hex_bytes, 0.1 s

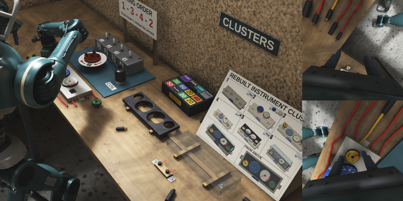R -492 1006 1593, 0 100 0, 19 0 98, 55. L -716 937 1680, 0 100 -1, -51 -1 -86, 69. Base. Camera 1049, 0 61 79, 100 0 0

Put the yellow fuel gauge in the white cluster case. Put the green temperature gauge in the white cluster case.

8008008008008008007988008008008008008005F4800800800
